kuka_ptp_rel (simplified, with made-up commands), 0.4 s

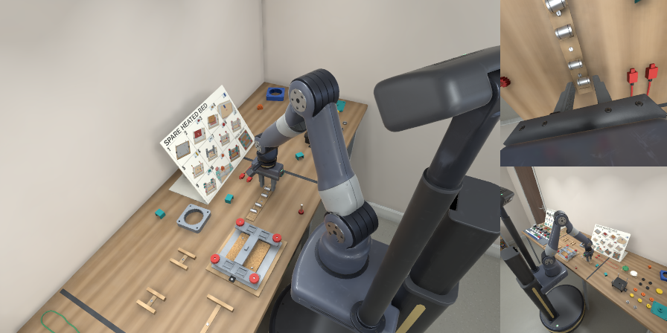R joints 25 35 105 0 40 63, 403 -162 853, 1 0 -100, 100 2 1, 37. Torso joints 480. Base. Camera 13 554 1753, 39 -60 -70, -87 -49 -6

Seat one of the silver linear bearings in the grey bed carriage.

PTP_REL {A1 0.05, A2 0.82, A3 0.15, A4 0.01, A5 -0.97, A6 -0.06}
